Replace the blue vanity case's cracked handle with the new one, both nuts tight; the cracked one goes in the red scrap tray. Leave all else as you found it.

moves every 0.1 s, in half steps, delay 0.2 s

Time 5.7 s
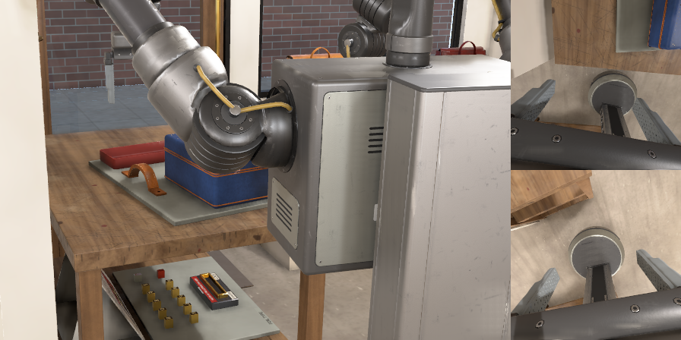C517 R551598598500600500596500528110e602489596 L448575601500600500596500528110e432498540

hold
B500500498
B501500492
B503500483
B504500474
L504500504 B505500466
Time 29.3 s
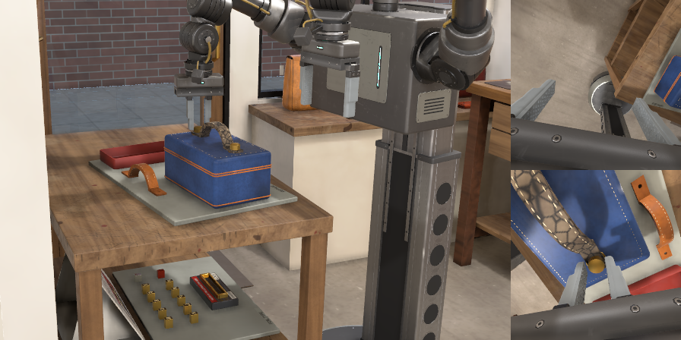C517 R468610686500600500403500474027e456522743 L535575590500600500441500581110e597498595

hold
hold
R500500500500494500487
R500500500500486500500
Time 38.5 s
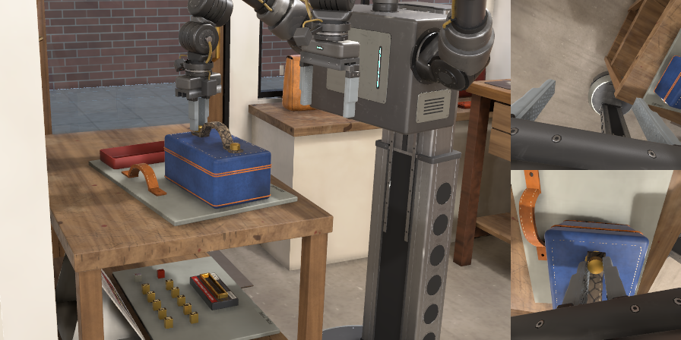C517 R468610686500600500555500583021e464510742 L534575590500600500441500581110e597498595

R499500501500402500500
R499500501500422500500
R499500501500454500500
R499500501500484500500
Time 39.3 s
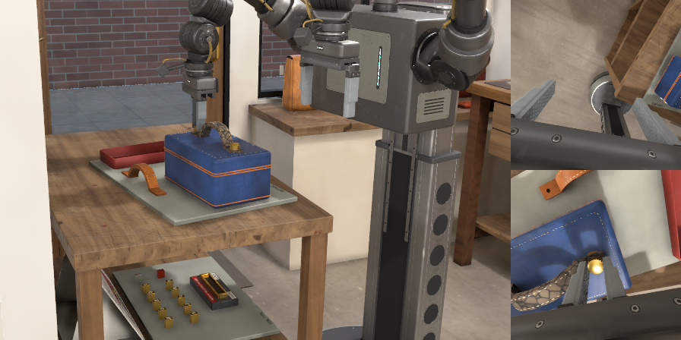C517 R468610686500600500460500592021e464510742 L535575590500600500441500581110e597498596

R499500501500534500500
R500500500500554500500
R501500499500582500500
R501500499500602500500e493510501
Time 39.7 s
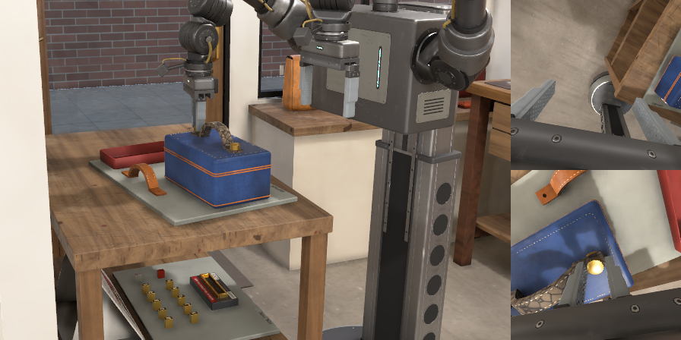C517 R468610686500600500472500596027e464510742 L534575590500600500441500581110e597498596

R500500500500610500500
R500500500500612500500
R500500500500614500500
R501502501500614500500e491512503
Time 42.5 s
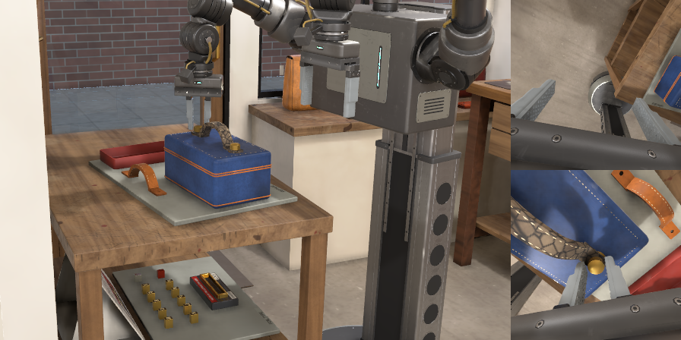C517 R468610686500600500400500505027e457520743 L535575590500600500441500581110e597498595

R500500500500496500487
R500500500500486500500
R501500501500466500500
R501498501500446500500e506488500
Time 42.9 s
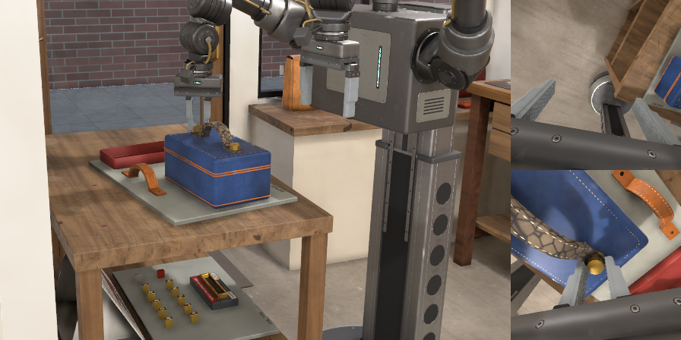C517 R468610686500600500400500502027e457520743 L535575590500600500441500581110e597498595

R500498500500420500500
R500498500500398500500
R500498500500388500491e511482498
R501498501500386500500
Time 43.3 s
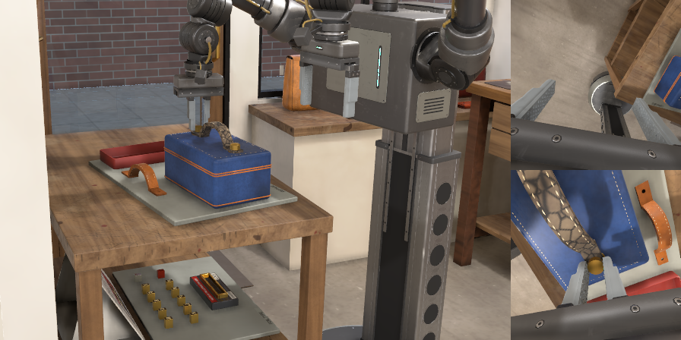C517 R468610686500600500410500456021e458519743 L534575590500600500441500581110e597498595

R501498501500384500500
R501498501500386500500e510484496
R501498501500386500500
R501498501501386501500
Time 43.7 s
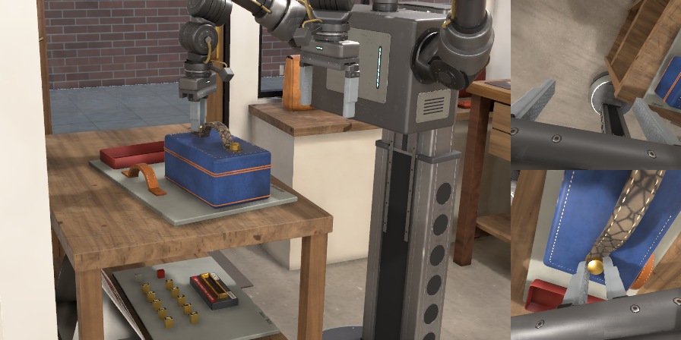C517 R468610686500600500463500407021e460516743 L534575590500600500441500581110e597498595

R501498501501386501500e514482495
R501498501500386500500
R501498501500386500500
R501498501500386500500
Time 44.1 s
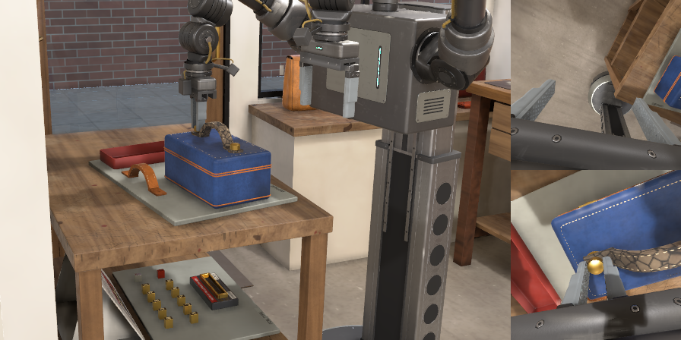C517 R468610686500600500554500416021e462512742 L534575590500600500441500581110e597498595

R501498501500388500500e500500500
R501498501500388500500
R500498503500386500500
R500498503500388500500e499502501
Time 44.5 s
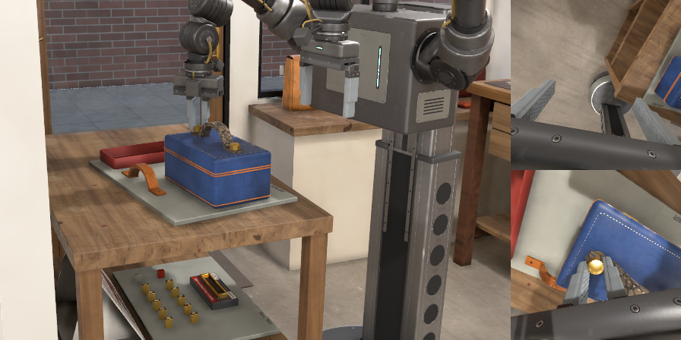C517 R468610686500600500596500473021e463511742 L534575590500600500441500581110e597498595

R500498503500386500500
R500498503500388500500
R500498503500386500500e499502499
R500498503501386501500
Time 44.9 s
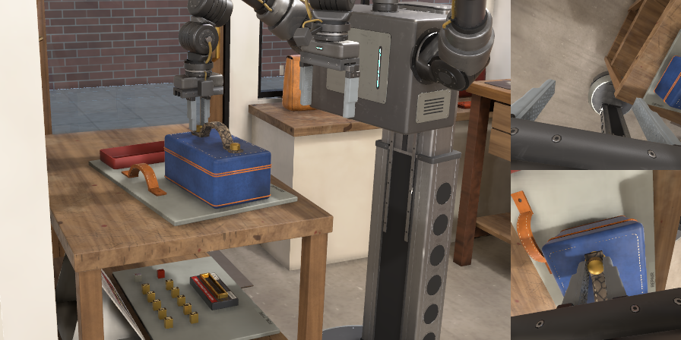C517 R468610686500600500585500553021e464510742 L534575589500600500441500581110e597498595

R500498503500386500500
R499498501500390500500
R499498501500402500500
R499498501500422500500
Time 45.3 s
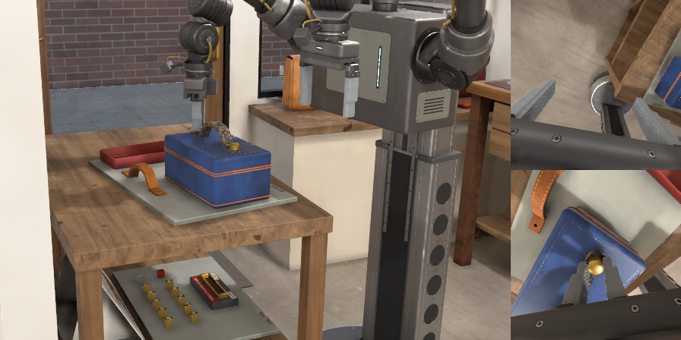C517 R468610686500600500516500599021e464510742 L534575590500600500441500581110e597498595

R499498501500456500500
hold
R499498501500498503500
hold
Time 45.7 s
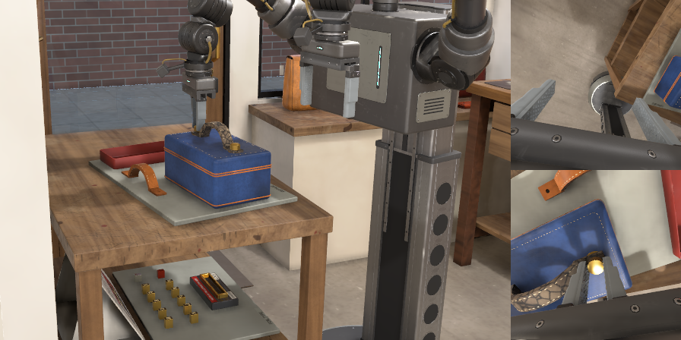C517 R468610686501600500461500592021e465508741 L535575590500600500441500581110e597498595

R499498501500500500500
hold
hold
R499498501500506500510
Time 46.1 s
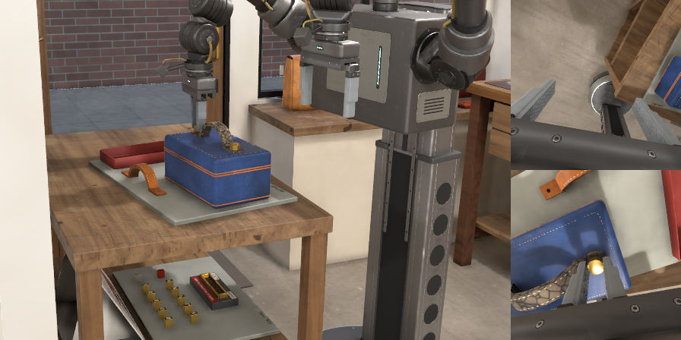C517 R468610686500600500459500591021e465508741 L535575590500600500441500581110e597498595

R499498501500516500506
R499498501500536500500
R500500500500556500500
R503502500500580500500
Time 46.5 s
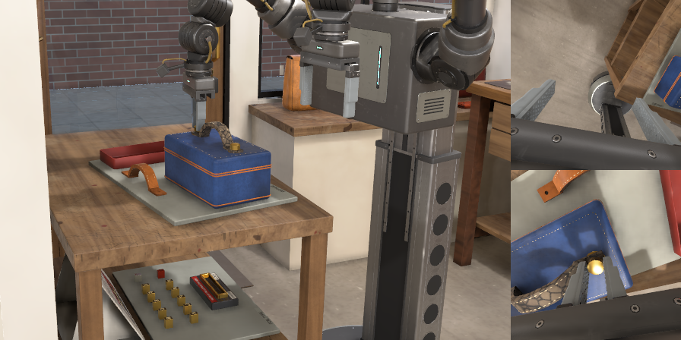C517 R468610686500600500467500594027e465508741 L534575590500600500441500581110e597498595

R500500500500602500500e493510501
R500500500500612500500
R500500500500612500500
R501500501500614500500
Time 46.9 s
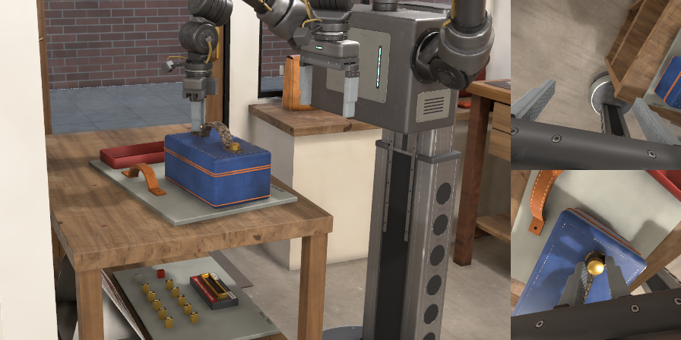C517 R468610686500600500530500596027e464510742 L534575590500600500441500581110e597498595

R500500500500614500500e491512503
R500502500500614500500
R500500500500612500500
R500500500500612500500
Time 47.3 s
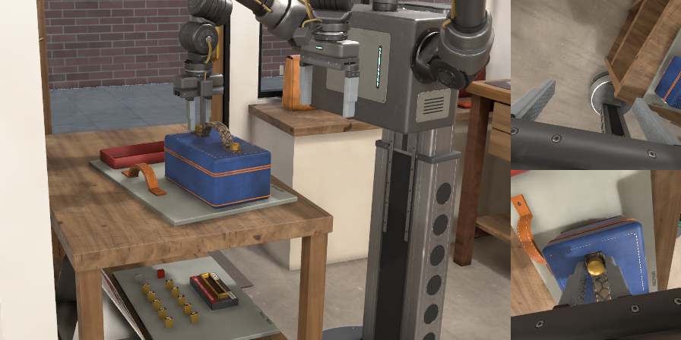C517 R468610686500600500591500541027e461514743 L534575590500600500441500581110e597498595

R500500500500612500500e493512501
R500500500500612500500
R500498500500612500500
R501500501500614500500
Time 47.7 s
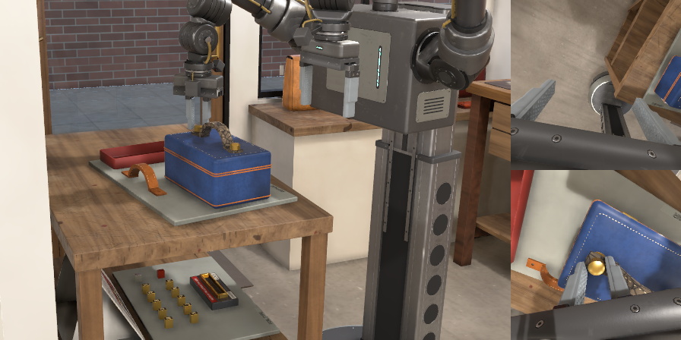C517 R468610686500600500595500470027e459517743 L534575590500600500441500581110e597498595

R500500500500614500500e494512500
R500500500500612500500
R500500500500612500500
R501500501500612500500e501498499
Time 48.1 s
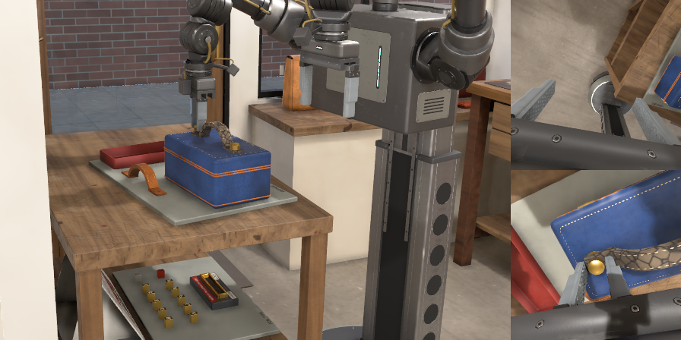C517 R468610686500600500532500405027e457520744 L534575590500600500441500581110e597498595

R500500500500614500500e507488499
R500498500500614500500
R501500501501614499500e496508501
R500500500500614500500e501494499
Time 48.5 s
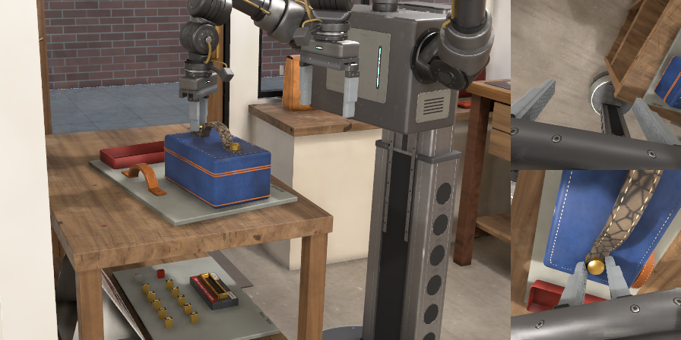C517 R468610686500600500451500413027e457520743 L534575590500600500441500581110e597498595

R500500500500612500500e504492499
R500500500500598500500
R501500501500578500500
R500500500499546499500
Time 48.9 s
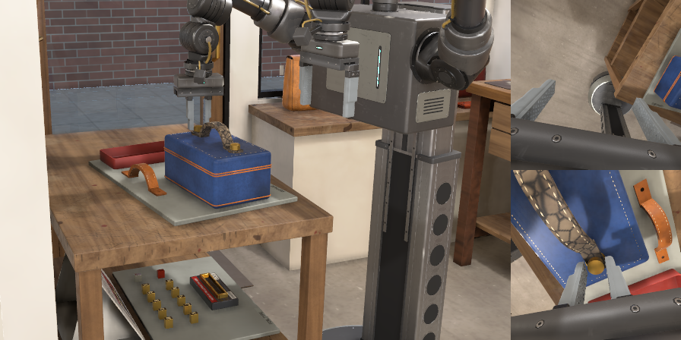C517 R468610686500600500403500477027e457520743 L534575590500600500441500581110e597498595

hold
R500500500500502500500
hold
hold
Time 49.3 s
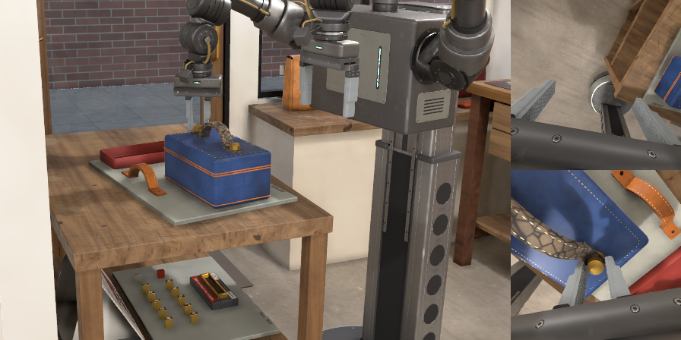C517 R468610686500600500400500505027e456522744 L534575590500600500441500581110e597498596

R500498500500494500487
R499500501500486500500
R499500501500466500500e504490499
R501500501500444500500
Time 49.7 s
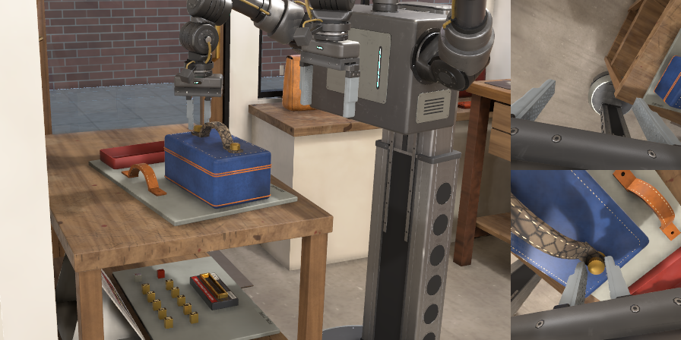C517 R468610686500600500400500503026e456522744 L535575590500600500441500581110e597498596

R501500501500418500500
R501500501500398500500e509486497
R501500501500390500490
R501500501500388500500
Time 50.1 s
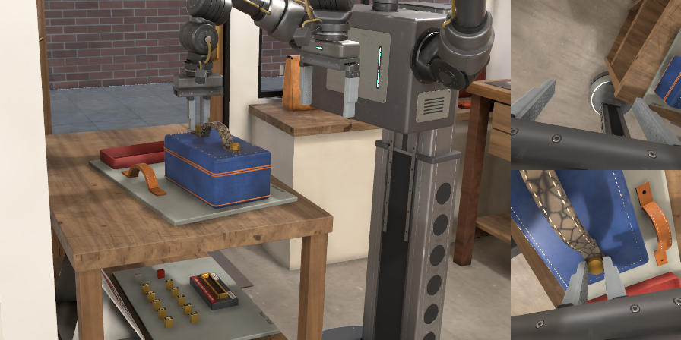C517 R468610686500600500411500455021e457520744 L534575590500600500441500581110e597498595

R501500501500386500500e510484496
R501500501500386500500
R501500501500388500500
R501500501500386500500e511484498
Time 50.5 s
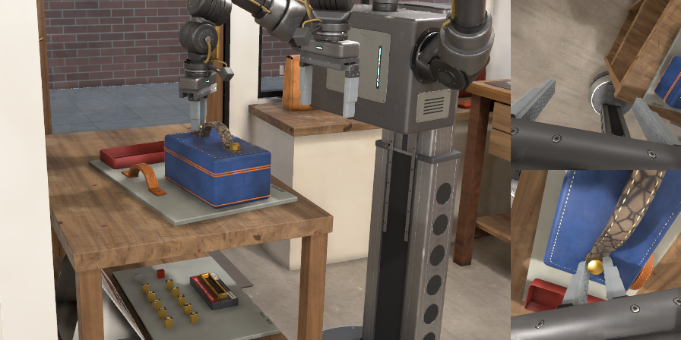C517 R468610686500600500463500407021e459517743 L534575590500600500441500581110e597498595

R501500501499386501500
R501500501499386501500
R501500501500388500500
R501500501500386500500e513482493
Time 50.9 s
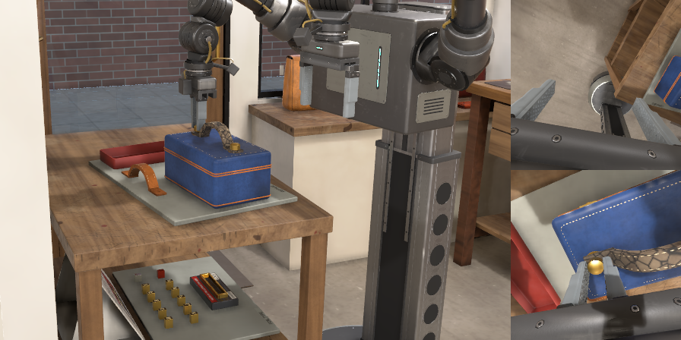C517 R468610686500600500545500411021e461513743 L534575590500600500441500581110e597498595

R501500501500388500500
R501500501500388500500e506494497
R501500501500386500500e497504500
R500500503500386500500
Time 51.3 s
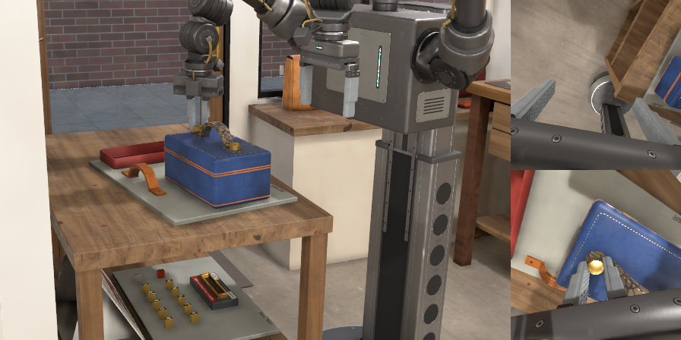C517 R468610686500600500596500473021e464510742 L534575590500600500441500581110e597498595

R500500503500388500500
R500500503501388501500e499504499
R500500503501388501500
R501500501500386500500
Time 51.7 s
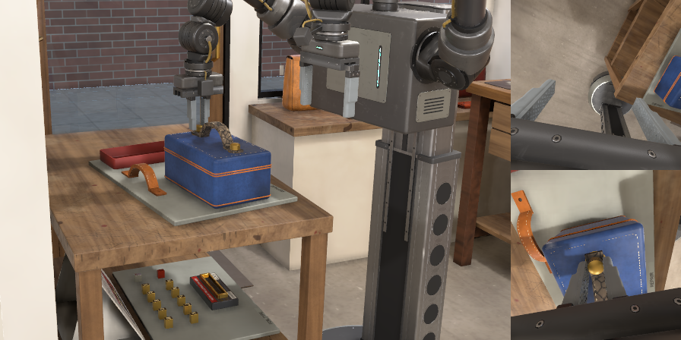C517 R468609686500600500578500562021e464510742 L535575590500600500441500581110e597498595

R501498501500386500500
R500496500500390500500
R500496500500402500500e516482496
R500496500500424500500
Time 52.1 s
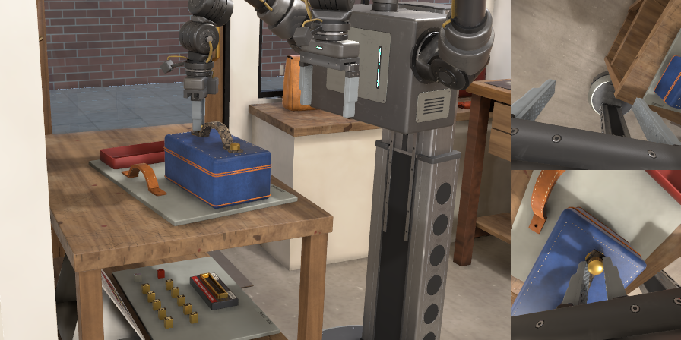C517 R468609686500600500516500599021e464509741 L534575590500600500441500581110e597498595

R500496500500456500500
R500498500500484500500
hold
hold
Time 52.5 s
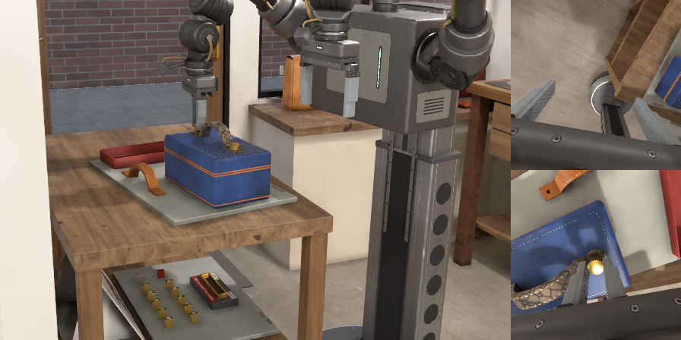C517 R468609686500600500460500592021e467506741 L535575590500600500441500581110e597498596

R500496500500512500500
R501490501500528500500
R508490500500548500500
R518492502500568500500
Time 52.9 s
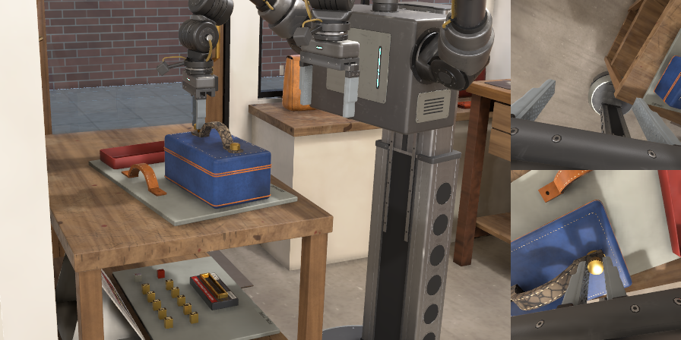C517 R468608686500600500466500594021e467506741 L534575590500600500441500581110e597498596

R528496504500592500500
R534500504500606500500e496506498
R538502503500612500500e497506494
R538504503500614500500e496508493
